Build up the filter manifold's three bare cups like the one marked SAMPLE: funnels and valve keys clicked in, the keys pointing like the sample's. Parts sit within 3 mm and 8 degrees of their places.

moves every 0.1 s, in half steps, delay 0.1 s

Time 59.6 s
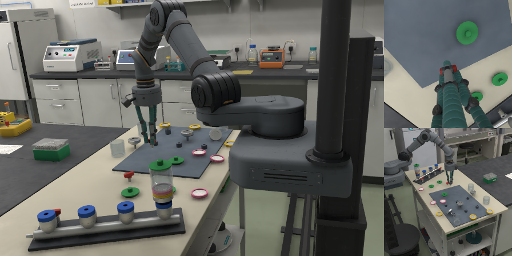C518 R454612570500600500600500495019e481503530

R465492395498478499500
R465494395499478502500e486488424
R466494396499478502500
R466494396498478499500
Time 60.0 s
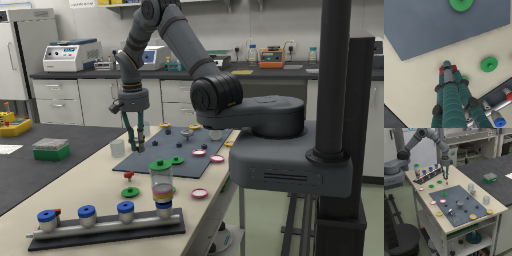C518 R447610547500600500599500512019e478499513

R463494396498478499500
R465496397498478499500
R465496395500478500500
R465496395500478500500
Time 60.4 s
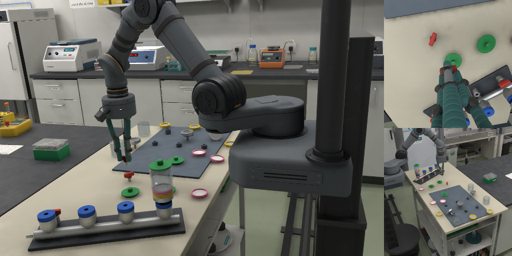C518 R439609525500600500596500528019e475496498

R465498395499478502500
R465500397497480500500
R465502397497480500500
R468504403500480500500
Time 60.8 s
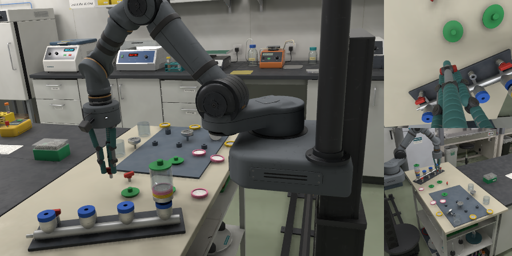C518 R430608500500600500589500545019e471496481

R471506411499480502500
R475510425499484502500
R479516439499486502500
R486524461499490502500
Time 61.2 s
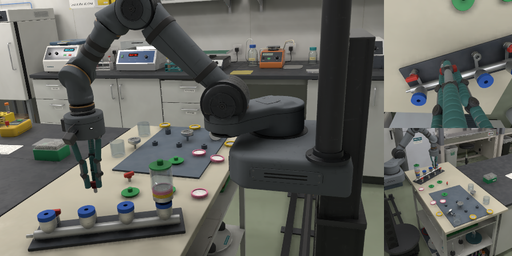C518 R424610482500600500582500557019e467499472

R492528479499494502500
R497524495
R498516499500498500500
R500508500
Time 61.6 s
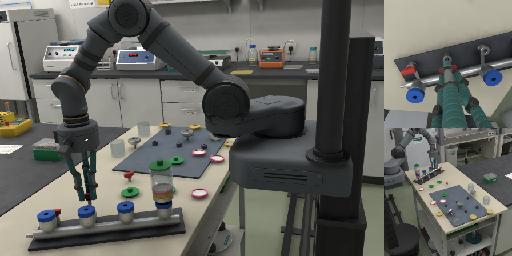C518 R422615478500600500580500560019e465501471

R500502500
hold
hold
R502506501
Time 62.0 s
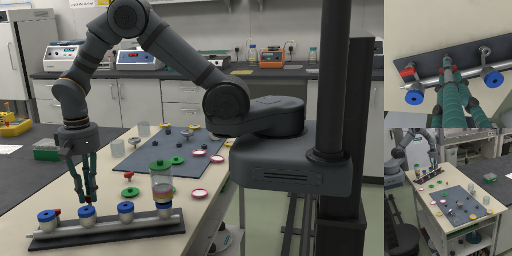C518 R422616478500600500580500560019e465502471

R502510501
R500516500
R501518498
R501516498
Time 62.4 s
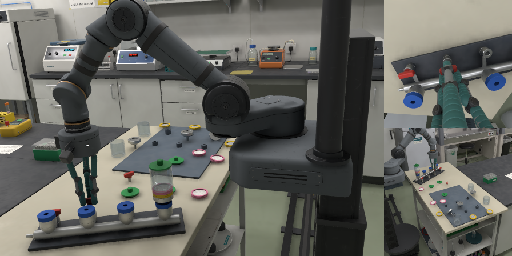C518 R422619478500600500580500560019e464503471

R500512500
R500508500
R500506500
R500504500
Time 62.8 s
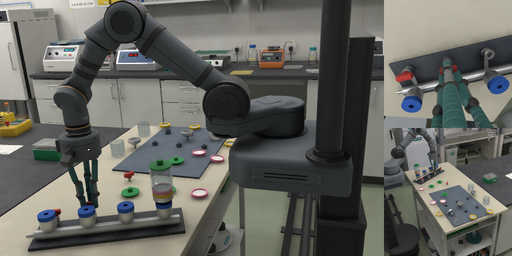C518 R422621478500600500580500560019e462504471

hold
hold
R500508500
R500516500
R500516500
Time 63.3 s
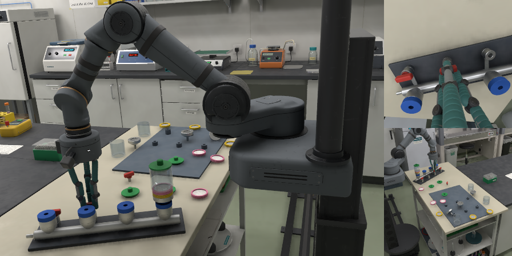C518 R423622478500600500580500560019e462505471

R500512500
hold
R499506502500500500500
hold
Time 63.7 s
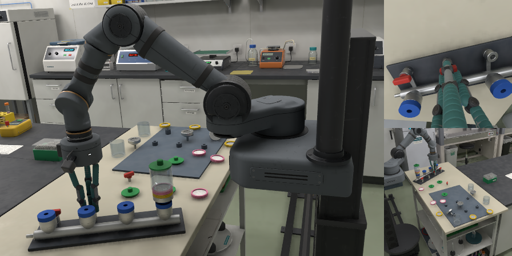C518 R423624478500600500580500560019e461506471

hold
R499502502
R499496502
hold
hold
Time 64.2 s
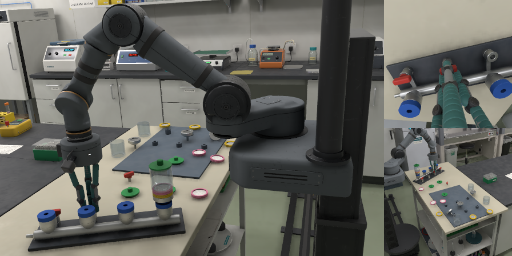C518 R423624478500600500580500560019e461506471

R499498502500500500515
R499500502500500500509
hold
hold
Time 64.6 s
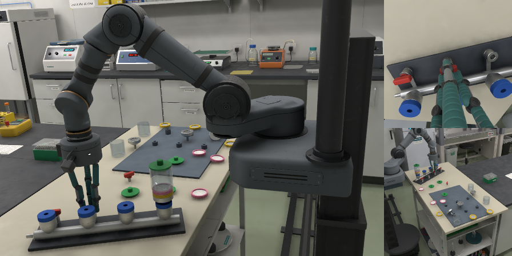C518 R422624478500600500580500560026e461506471

hold
hold
hold
R501486498
R502472501500500500512
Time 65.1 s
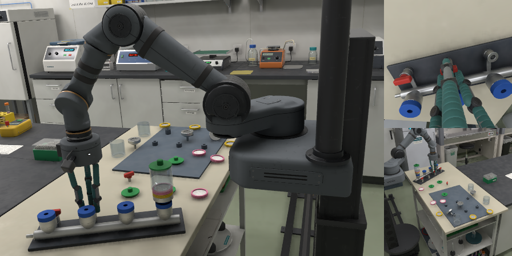C518 R422624478500600500580500560028e461506471

R505458515500494500500
R508454533500488500500
R514464566500482500500
R520482592498478499500
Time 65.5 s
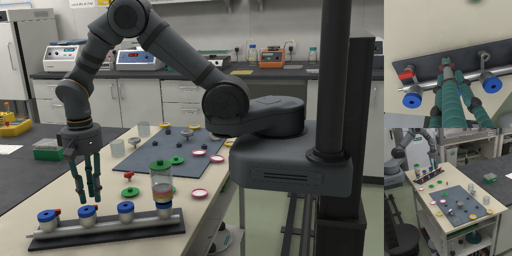C518 R423616481499600500577500564028e465501473

R524494606498478499500
R523498608501476498500
R524500609501476498500
R524504609501476498500
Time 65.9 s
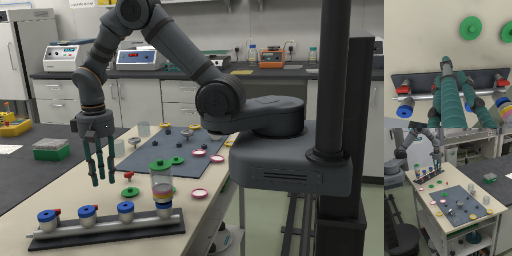C518 R428614502500600500565500576040e468498487

R524508609500476500500e509508569
R524508609500476500500
R524512600500476500500
R522518594503478500500
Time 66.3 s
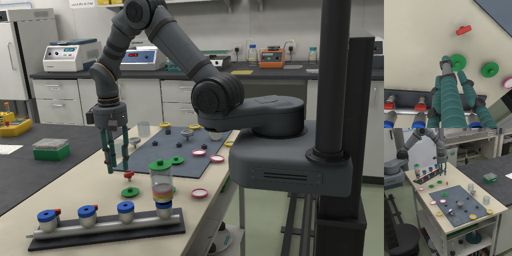C518 R434615525500600499550501586040e469500502

R516526573503482500500
R510530549503486500500
R504528522502492501500
R502522507
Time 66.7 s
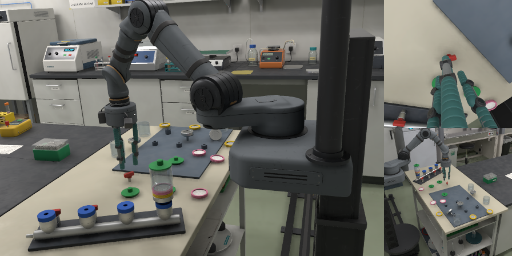C518 R438620541500600500537500593040e469504515

R502512501
R500502500500500500500
hold
hold
R500510500
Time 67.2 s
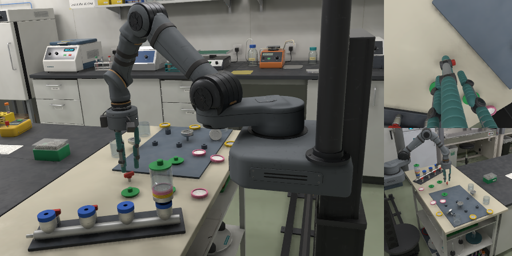C518 R438623542500600500536500593040e468505516

R503520500500502500500
R502528501
R500528500
R500522500
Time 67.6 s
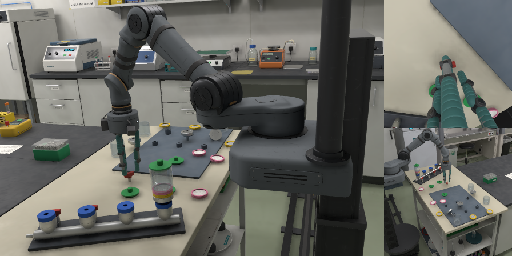C518 R438627542500600500537500593040e467508518

R500514500
R500506500
hold
hold
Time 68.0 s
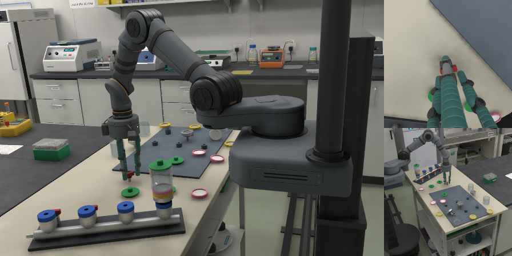C518 R438630542500600500537500593040e466510518

R500500500500500500470
hold
hold
hold
hold
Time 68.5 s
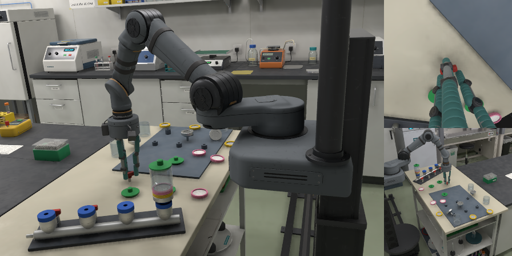C518 R438630542500600500537500593027e466510518

hold
hold
hold
hold
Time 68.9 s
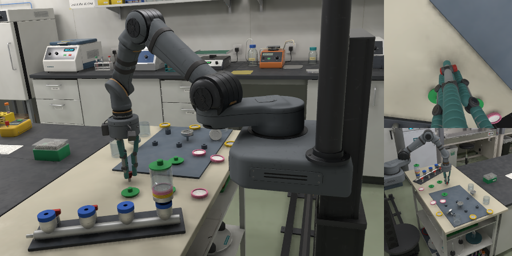C518 R438630542500600500537500593019e466510518

hold
R500490500
R501478498
R502462491500504500500
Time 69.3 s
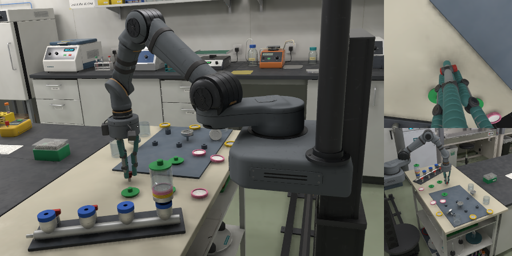C518 R438629542500600500537500593019e466509518

R502454486500508500500
R502464480501508498500
R503482479500506497500
R502494489498504499500
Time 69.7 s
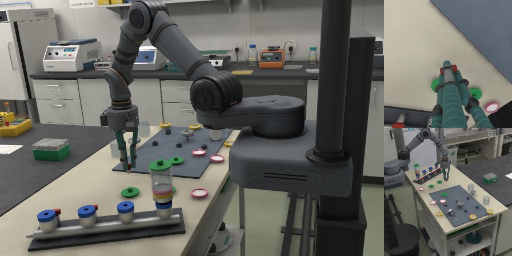C518 R439621539500600500541500591019e469503513

R501498498
hold
R500500500
R498498499
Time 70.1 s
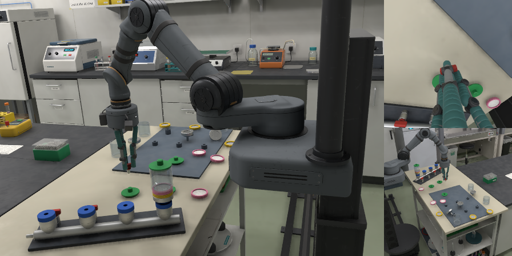C518 R439620538500600500543500590019e470503513

R500488494500502500500
R502478489500506500500
R506470463500512500500
R510468434500516500500
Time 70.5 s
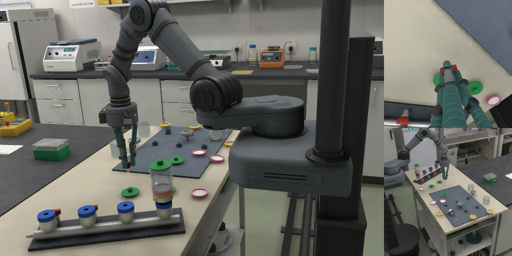C518 R439618537500600500544500590019e471501511

R514472411501520498500
R515478401501522498500
R516484400498522499500
R516488397498522499500
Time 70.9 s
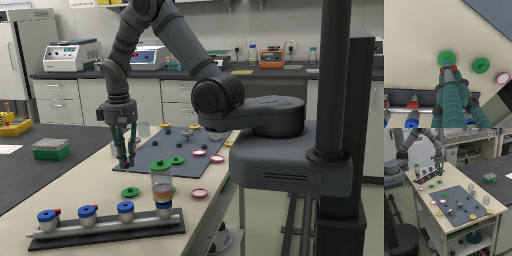C518 R441612520500600501557500582019e475494497

R516490397498522499500
R516490400498522499500
R514494408498520499500
R513500418498518499500
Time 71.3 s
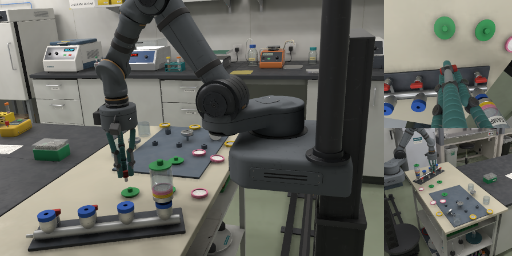C518 R445609498500600501570500572019e480490481

R511510430498516499500
R509518444497514500500
R503526466499510502500
R502528486500506500500
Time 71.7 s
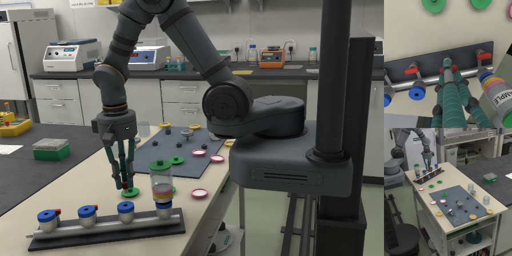C518 R447612481500600500579500562019e480491471

R500524497
R500514500
R500506500
hold
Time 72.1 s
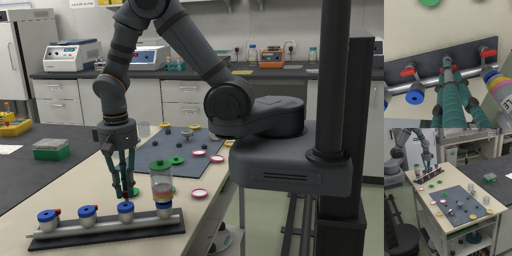C518 R447616480500600500580499560019e478492471

hold
R500504500
R500510500
R500516500
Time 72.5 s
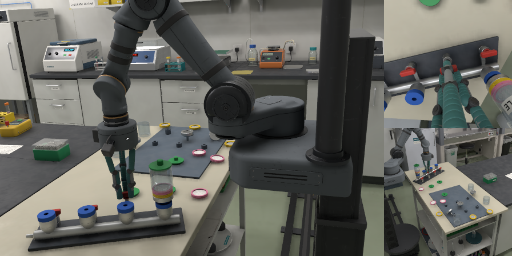C518 R447617480500600500580500560019e478493471

R500518500
R502516501
R502512501
R500508500
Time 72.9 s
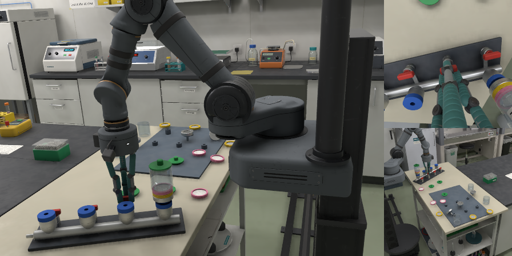C518 R447620480500600500580500560019e475495472

R500506500
R500504500
hold
hold
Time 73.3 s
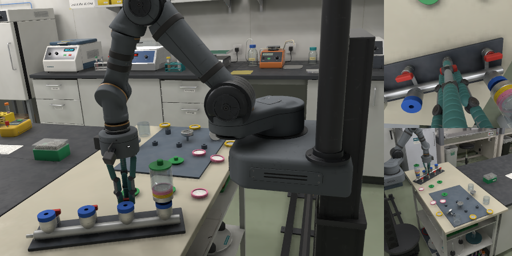C518 R447621480500600500580500560019e474496472

R500508500e501508496
R500516500
R500516500
R500512500
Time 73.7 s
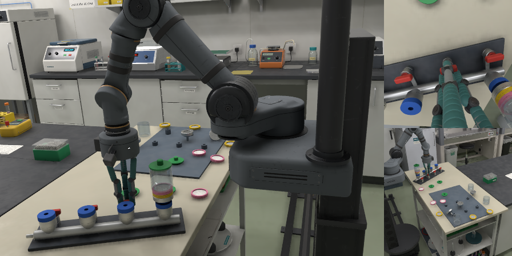C518 R447624480500600500580500560019e473498472

R500508500
hold
hold
R499502502
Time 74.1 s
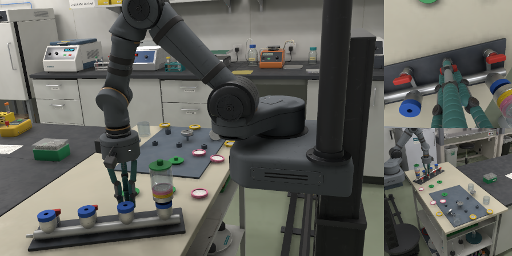C518 R447624480500600500580500560019e473498472

R499498502
R499496502
hold
hold
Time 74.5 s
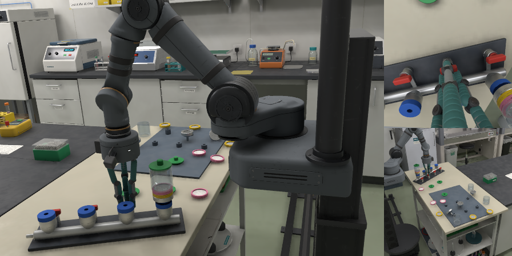C518 R447624480500600500580500560019e473498472

R499498502500500500514
R499500502500500500509
hold
hold
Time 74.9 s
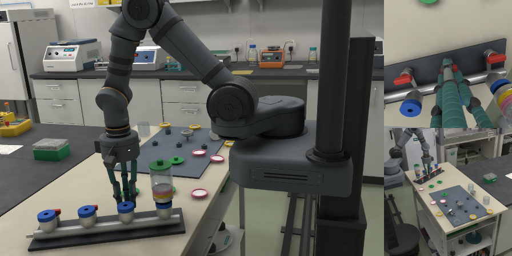C518 R447624480500600500580500560028e473498472

hold
R501500498
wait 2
R500486500
R502470504500500500539
